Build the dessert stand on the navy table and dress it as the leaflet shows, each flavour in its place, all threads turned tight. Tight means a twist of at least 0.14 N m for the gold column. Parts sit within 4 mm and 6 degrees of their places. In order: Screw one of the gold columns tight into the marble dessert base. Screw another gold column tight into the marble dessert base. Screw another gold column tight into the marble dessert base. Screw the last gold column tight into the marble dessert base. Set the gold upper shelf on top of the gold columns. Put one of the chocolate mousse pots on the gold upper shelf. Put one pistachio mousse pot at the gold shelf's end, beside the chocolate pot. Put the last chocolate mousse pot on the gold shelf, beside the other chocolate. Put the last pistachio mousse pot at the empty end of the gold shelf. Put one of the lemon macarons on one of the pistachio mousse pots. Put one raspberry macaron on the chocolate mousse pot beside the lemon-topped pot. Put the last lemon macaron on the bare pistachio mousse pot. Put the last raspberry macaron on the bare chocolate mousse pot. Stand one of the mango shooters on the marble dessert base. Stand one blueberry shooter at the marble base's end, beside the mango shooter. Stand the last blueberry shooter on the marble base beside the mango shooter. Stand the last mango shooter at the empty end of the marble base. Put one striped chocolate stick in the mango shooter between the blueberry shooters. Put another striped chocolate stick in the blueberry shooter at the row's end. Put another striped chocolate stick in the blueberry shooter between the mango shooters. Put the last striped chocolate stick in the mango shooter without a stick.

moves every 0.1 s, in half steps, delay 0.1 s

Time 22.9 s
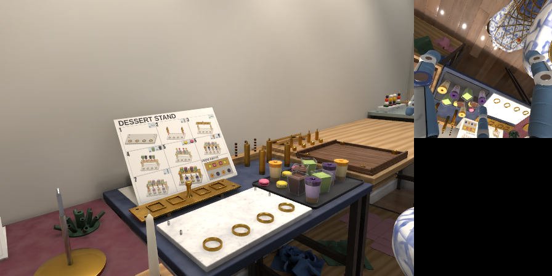C513 R648529421500600501421501439142t500418647i571541647m429541647e634442344

hold
B502499500
B509495500
B518490500
B527485500
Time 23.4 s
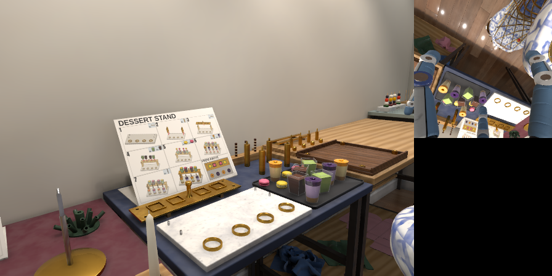C513 R647529423500600501421501439142t500418647i571541647m429541647e634442345

B534481500
B539478500
B544476500
B547474500
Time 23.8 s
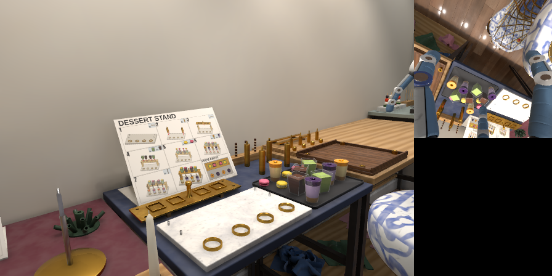C513 R644529443500600501421501439142t500418647i571541647m429541647e631442366

B548473500
B547474501
B545476501
B539479500
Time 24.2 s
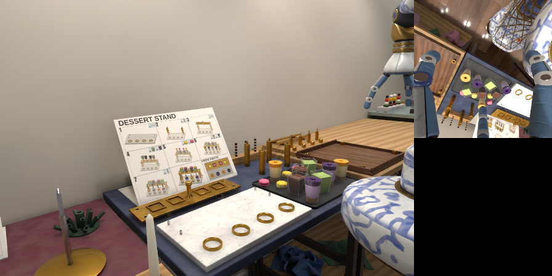C513 R641529462500600501421501439142t500418647i571541647m429541647e629442383

B533482500
B525486500
B516491500
B507496500
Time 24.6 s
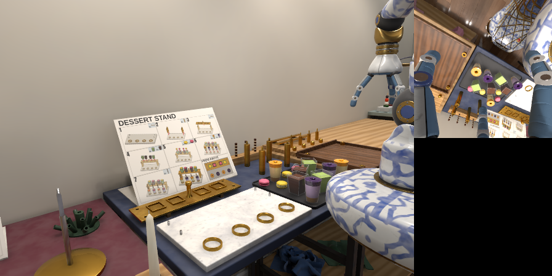C513 R639529477500600501421501439142t500418647i571541647m429541647e626442399

hold
hold
hold
R482504520500498500500t500503500i498499500m502499500
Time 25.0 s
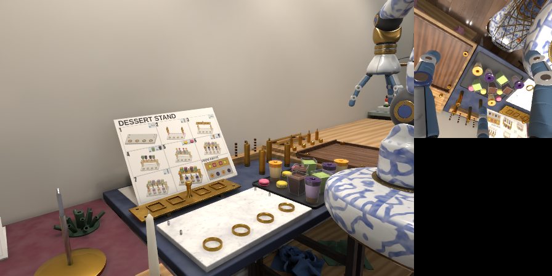C513 R639529477500600501421501439142t500418647i571541647m429541647e626442401

R462508543500496500500t500508500i493496500m507496500
R444514563500492500500t500512500i490494500m510494500
R433516571500488500500t500511500i491495500m509495500
R427516574500486500500t500508500i491495500m509495500
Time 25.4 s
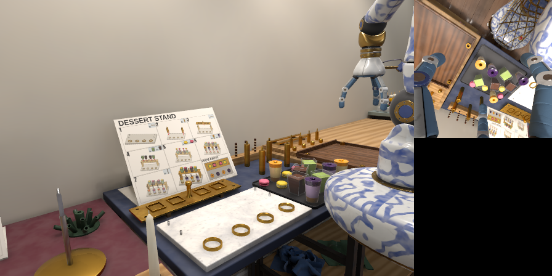C513 R629531489501600500424501435125t500430647i561535647m439535647e620441413

R428516578500486500500t500506500i491495500m509495500
R428518578502484502500t500505500i491495500m509495500
R428518576502484502500t500505500i491495500m509495500
R428518576502482502500t500506500i491495500m509495500
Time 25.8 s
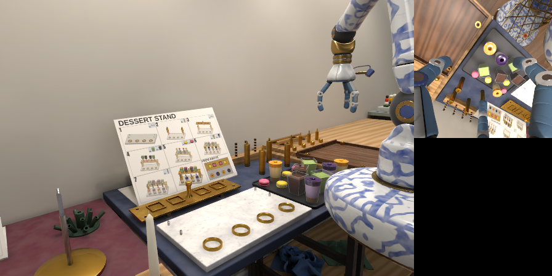C513 R615535503501600500431500428107t500436647i552530647m448530647e612443425

R430520578500482502500t500507500i491495500m509495500
R430524576500484502500t500508500i490494500m510494500
R432530575502484502500t500508500i490494500m510494500
R433538571502486502500t500508500i490494500m510494500
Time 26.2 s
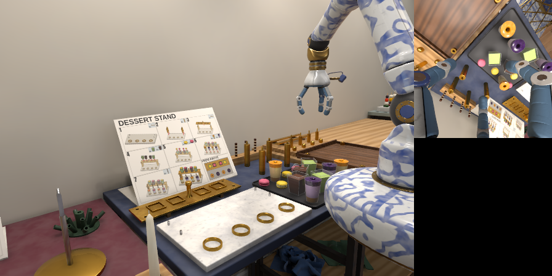C513 R600539518501600499440500420085t500445647i542524647m459524647e603450440

R436546568502488502500t500508500i489494500m511494500
R442558563502490502500t500509500i489494500m511494500
R449570558502490502500t500512500i489494500m511494500e463558561
R458582545t500512500i495497500m505497500
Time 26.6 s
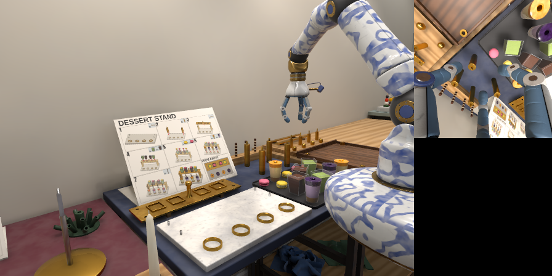C513 R587550532500600499447500415059t500455647i529517647m471517647e595460454

R468590535502496502500t500513499i496497499m504497499
R484584522t500506499
R494570509t500507498i489493496m511493496
R498542502t500502500i499500500m501500500
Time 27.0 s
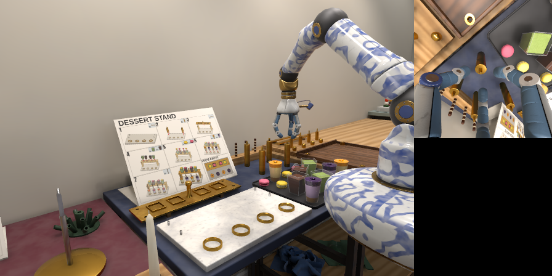C513 R582567538500600499449499414042t500468646i524514646m476514646e590471464

Rt500504501i501501501m499501501
Rt500503501
R500498500t500507498i492495497m508495497
Rt500501500i501500500m499500500
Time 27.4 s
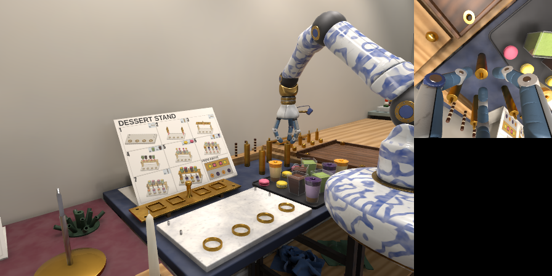C513 R582571538500600500449500414038t500472647i523513647m477513647e590473466

hold
R502510500
R502530500500498498500
R500540500
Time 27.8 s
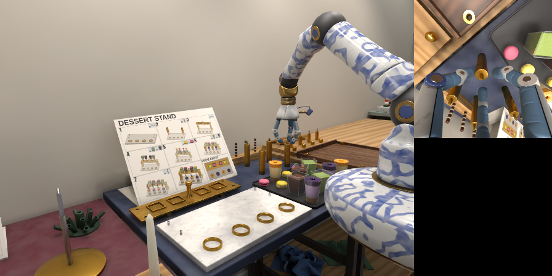C513 R582572538500600500449500414037t500473647i523513646m477513646e590473466

R500536500
R500522500
R500510500
R500502500
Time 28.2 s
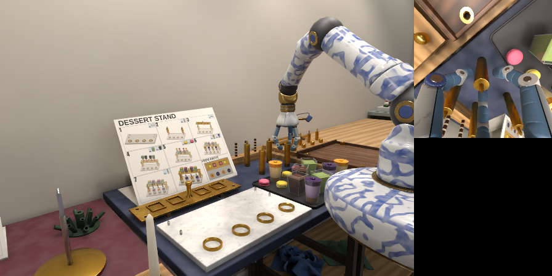C513 R582579539501600500450500413038t500473647i523513646m477513646e589476468

hold
hold
Rt500505500i496498500m504498500
hold
Rt500505500i496498500m504498500
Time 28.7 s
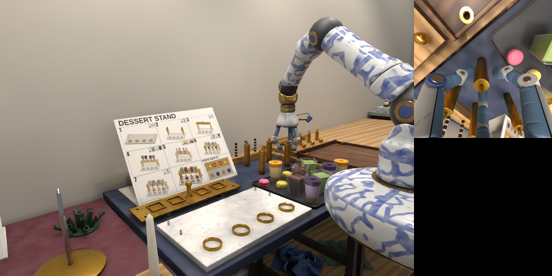C513 R582579539501600500450500413034t500475647i522512647m478512647e589477468

Rt500505500i496498500m504498500
Rt500505500i496498500m504498500
R500500500500498500500t500505500i496498500m504498500
Rt500505500i496498500m504498500
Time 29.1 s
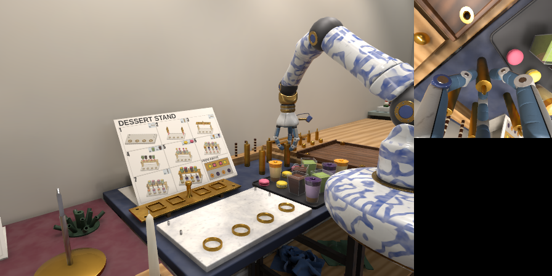C513 R582579539501600500450500413024t500481647i518510647m482510647e589476468

Rt500501500i499499500m501499500
Rt500510495i487492493m513492493
R500500500t500520489i476486484m525486484
Rt500526484i469482476m532482476
hold
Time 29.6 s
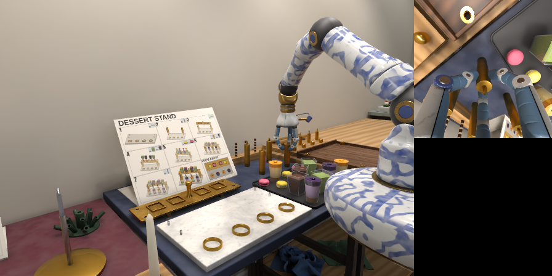C513 R582579539501600500451500413019t500484646i515509646m484509646e589477468

Ri470483478m530482477
hold
hold
R500496500
hold
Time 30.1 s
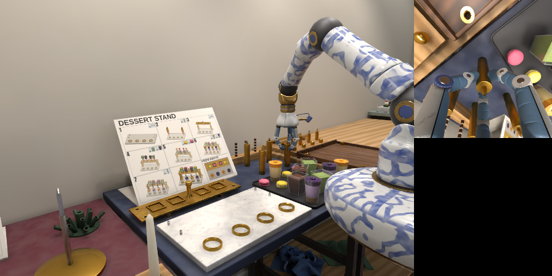C513 R582579539501600500451500413018t500484646i515509646m485509646e589477468

R500498500
hold
hold
R500470498
R496440493500498500500
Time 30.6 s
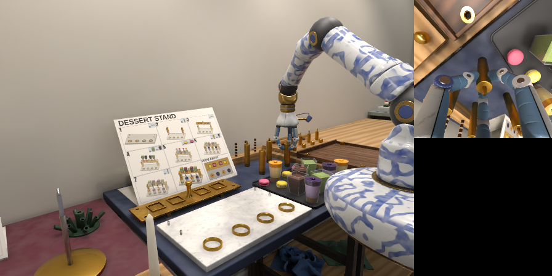C513 R582579539501600500451500413018t500484646i515509646m485509646e589476468

R487420476500494500500e498456462
R475414460500488500500e496450450
R462420445500480500500e498446439
R457430431498474500500e501446436
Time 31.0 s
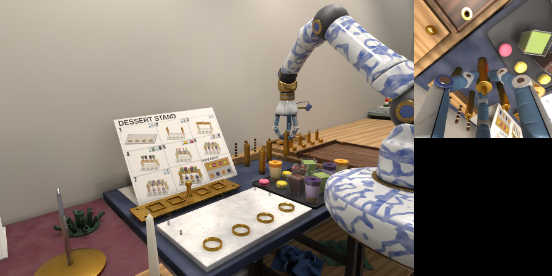C513 R579564534501600501455501411018t500484646i515509646m485509646e589468461

R451442422498468500500
R449454419498462500500
R446464415498456500500
R443468414498452500500
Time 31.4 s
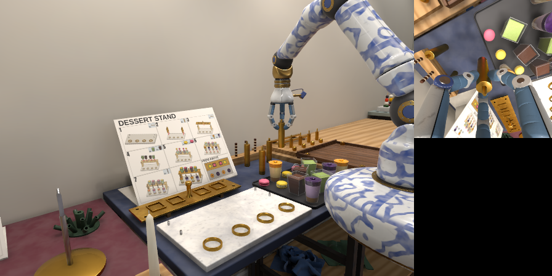C513 R569552519500600501475501403018t500484646i515509646m485509646e590457447

R445472411498450498500
R445478409500450498500
R443484410500450500500
R443488410498450500500t500523486i470484478m530481476
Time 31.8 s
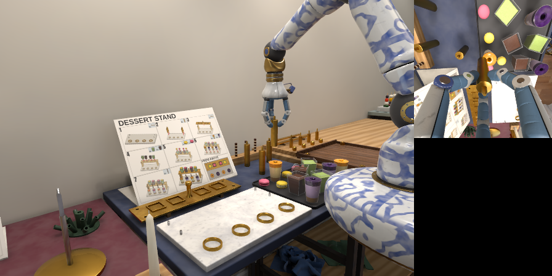C513 R558546501501600501510501401018t500484646i515509646m485509646e593450435

R443498412498452500500
R443508412498456500500
R448524415498462500500
R452540424498470500500
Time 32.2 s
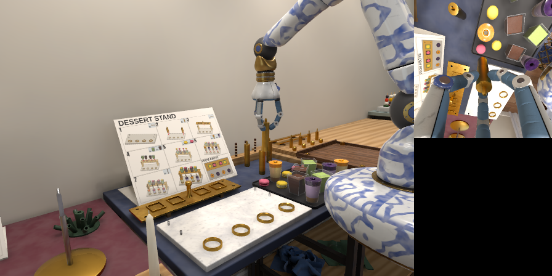C513 R546546482500600501544501410018t500484646i515509646m485509646e594447427

R463560440498478500500
R473574457500486500500e462514504
R484576473
R491566488500498502500
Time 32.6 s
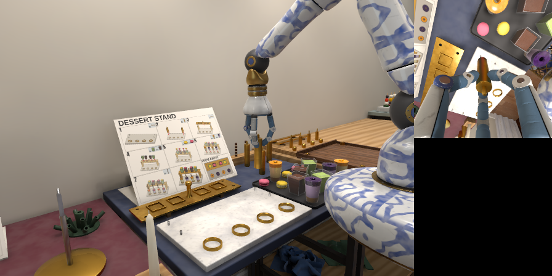C513 R538558469501600501559500419018t500484646i515509646m485509646e589449426

R500540498
hold
hold
hold
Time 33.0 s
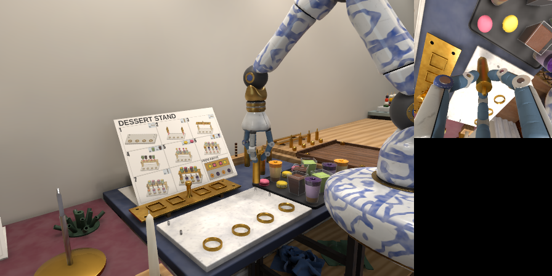C513 R536567467500600501560501420018t500484646i515509646m485509646e584451429

R498512502
R495524503
R496528503
R498522500
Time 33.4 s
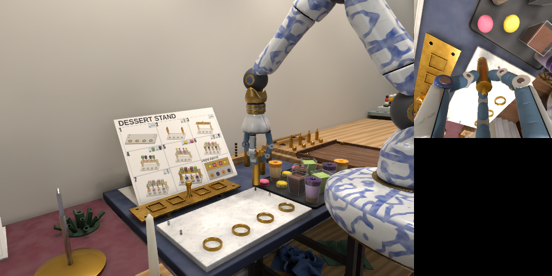C513 R536571467500600501559501420018t500484646i515509646m485509646e582453430

R502516500
R500512500e500506512
R500506500e502504512
hold
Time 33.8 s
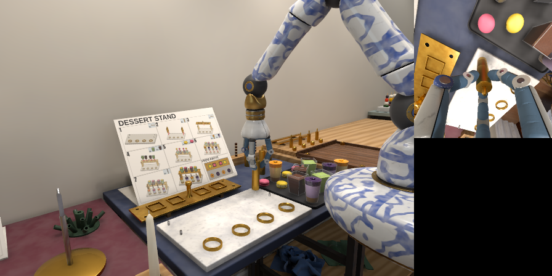C513 R536574467500600501559501420018t500484646i515509646m484509646e581454432

Rt500525485i471484478m530484478
hold
R502500498500502500500
R502500498500522500500
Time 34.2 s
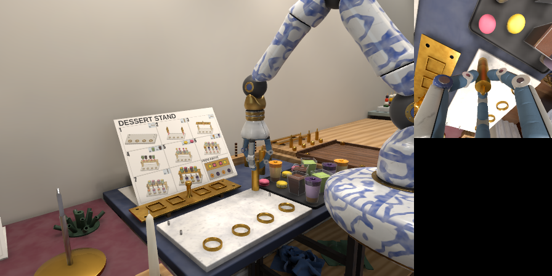C513 R536574468500600501559501420018t500483646i515508645m485508646e582454433

R502500498500546500500
R502500498500574500500
R502500498500596500500
R502500498500608500500
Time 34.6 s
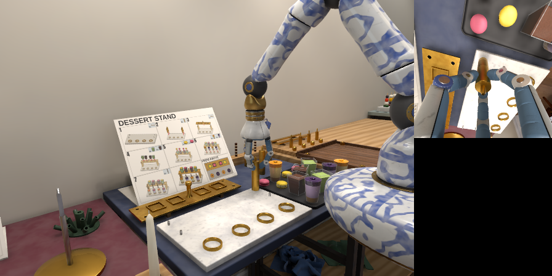C513 R536574468500600501533501406018t500483646i515507645m485509646e581454431

R500500500500610498500
R500500500500610498500e476504474
R500500500500612500500i470485478m529482478
R500498500502610500500
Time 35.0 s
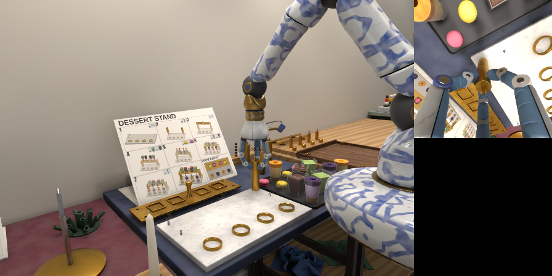C513 R536574468500600500448500414018t500483646i516507645m485509646e576455426

R500498500502610500500
R500498500502608500500
R500498500500608500500e478508474
R500498500500608500500
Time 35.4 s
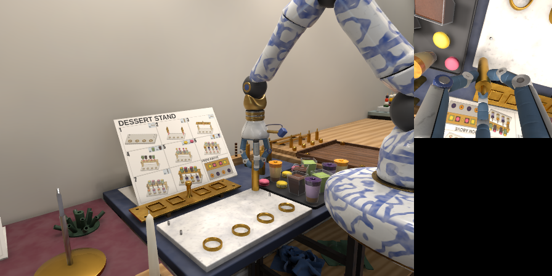C513 R536574468500600501405500467018t500483646i515507645m485509646e574455423

R498498500502608500500
R500498502502608500500
R500498502500608500500
R500498502500608500500i469486478e476514472
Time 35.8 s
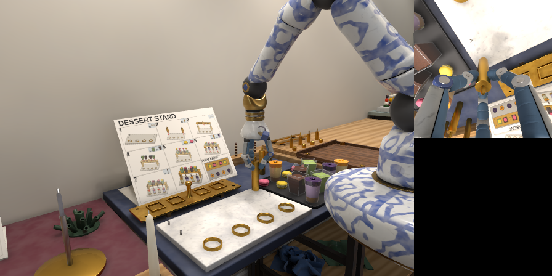C513 R536574468500600501410500544018t500483646i515507645m485509646e569457417

R500498502502610500500
R498498502502608500500
R500498502500608500500
R500498502500610500500e476520470
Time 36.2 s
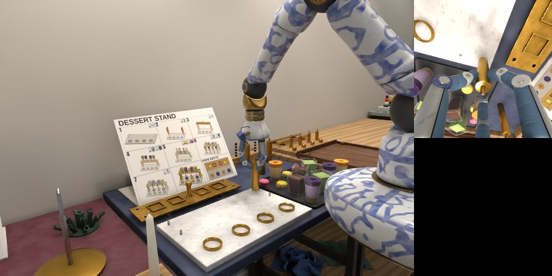C513 R536574468500600501468499595018t500483646i515507645m485508646e564460412

R500498502502610500500
R500498502502608500500
R500496502500608500500e474524471
R500496502500608502500
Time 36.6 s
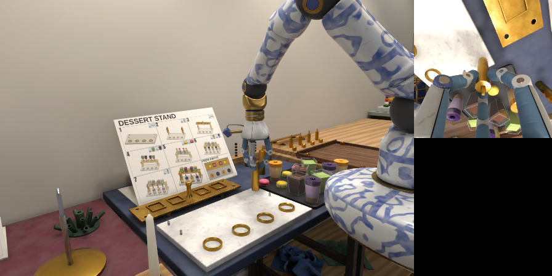C513 R536575468500600501545499589018t500483646i515508645m485508646e559465406

R500496502502608500500
R500496502502608500500e474532471
R500496502500608500500m529481477
R500496502500610502500
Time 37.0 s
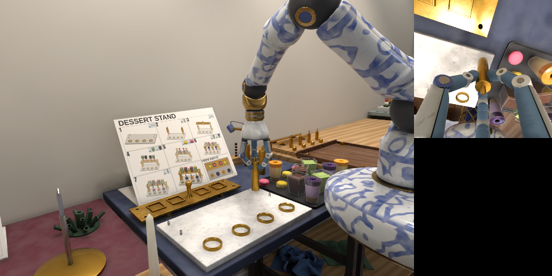C513 R536575468500600501595499532018t500484646i515508645m484509646e554470400

R500496502500610502500e476536474
R500496500500610500500
R500496500500608500500
R500496502500608500500
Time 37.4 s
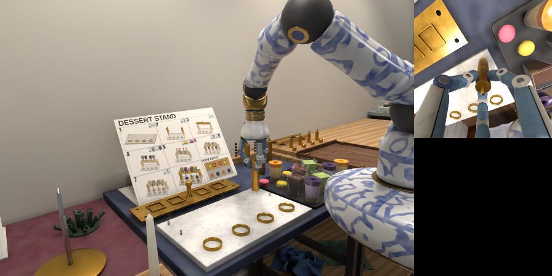C513 R536575468500600500584500446018t500484646i515508645m484508646e548479394

R500496500500600500500e482532483
R500496500500564500500
hold
R500496500500504500500
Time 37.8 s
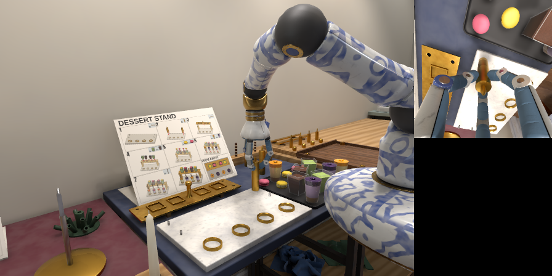C513 R536575468500600500543500410018t500484646i515508645m485508646e545484392

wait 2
Rt500519490i476488485m524485484
Rt500507497i491496496m509495496
Rt500499500i501500500m499500500
R500496500500490500500t500499500i501501500m499500500
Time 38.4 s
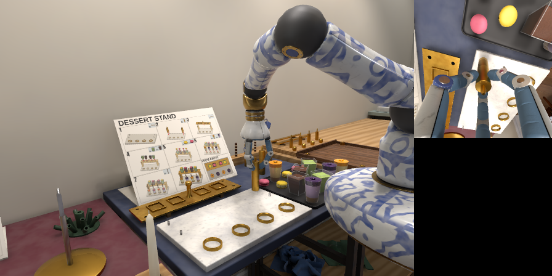C513 R536575468500600500540500409020t500483646i516509646m484509646e545484392

R500498500500452500500t500498499i501501499m499500499
R500500500500414500500t500498499i501501499m499501499
R502500500500392500500t500495500i503501500m497502500e517468515
R502498500500388500500i504502500m496503500
